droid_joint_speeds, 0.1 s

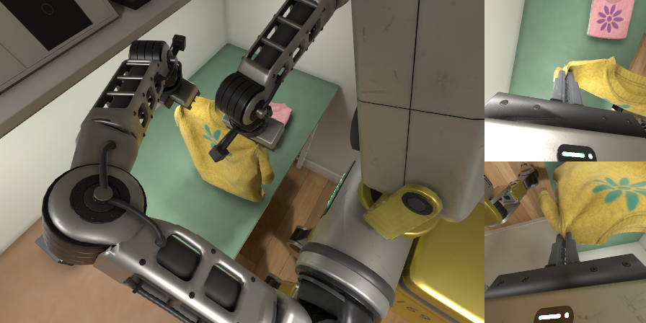R joints 138 9 -111 112 -50 88 -8, 300 -59 1133, 1 -36 -93, 100 4 0, 4. L joints 119 9 -114 75 -58 57 -28, 534 -50 1131, 24 -34 -91, -97 -12 -21, 4. Torso joints 459. Base. Camera 137 228 1595, 31 -41 -86, -81 -58 -2

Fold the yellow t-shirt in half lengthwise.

[0.19, 0.19, 0.06, -0.05, 0.09, 0.43, -0.19, 1.00, 0.08, -0.10, 0.17, -0.16, 0.06, -0.02, 0.11, 1.00, 0.000, 0.000, 0.000, 0.00]
